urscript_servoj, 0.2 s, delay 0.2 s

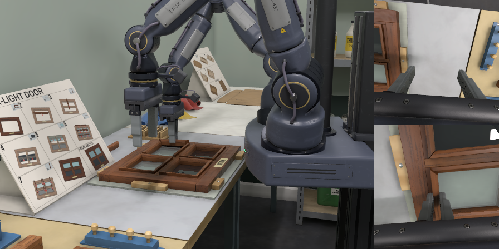R joints 15 41 11 112 -46 37 45, 417 -229 48, -4 2 -100, 21 98 1, 11. L joints -14 21 -21 110 -17 50 -7, 415 263 182, 0 0 -100, 21 98 0, 80. Torso joints 570. Base. Camera 200 1331 460, 11 -97 -22, -99 -11 -1
servoj([0.2602, 0.7099, 0.1867, 1.9477, -0.7991, 0.6519, 0.7885]) # right
rq_move(230) # right
servoj([-0.2421, 0.3627, -0.3701, 1.9199, -0.2914, 0.8646, -0.1287]) # left
rq_move(69) # left
set_torso([0.570])
set_base([0.000, 0.000, 0.0000])

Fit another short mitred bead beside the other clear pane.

servoj([0.2388, 0.7127, 0.1444, 1.9854, -0.8594, 0.5688, 0.8437]) # right
rq_move(255) # right
set_base([0.000, 0.000, -0.0001])
